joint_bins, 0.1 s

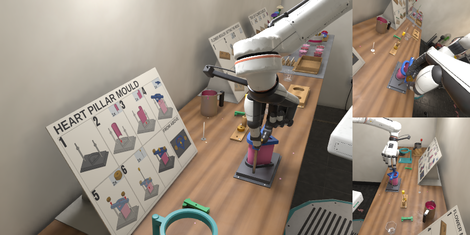R joints -70 35 79 -59 125 114, 307 454 133, 0 -1 -100, 7 -100 1, 14, tips 15 49 175, 35 83 177, 9 85 178, -14 58 85, -30 57 77. Torso joints 426. Base. Camera 25 1139 560, 56 -69 -46, -77 -63 0

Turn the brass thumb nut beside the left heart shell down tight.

133 132 122 134 136 140 1 129 129 127 128 128 128 128 127 127 128 128 127 128 128 128 128 128 128 128
